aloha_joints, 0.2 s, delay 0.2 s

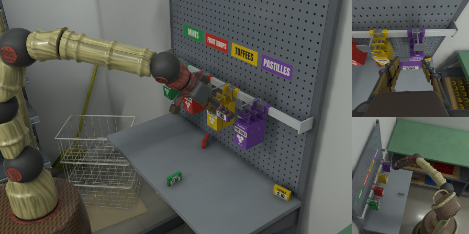R joints 9 -7 29 79 40 50 -64, 697 34 345, 58 40 -70, 59 -81 2, 59. Torso joints 16. Base. Camera 604 -994 924, -4 86 -51, 100 3 -4
[0.157, -0.126, 0.507, 1.385, 0.696, 0.874, -1.114, 0.45, 0.016, 0.000, 0.000, 0.000]

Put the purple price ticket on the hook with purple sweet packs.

[0.165, -0.001, 0.404, 1.210, 0.651, 0.993, -1.001, 0.40, 0.016, 0.000, 0.000, 0.000]
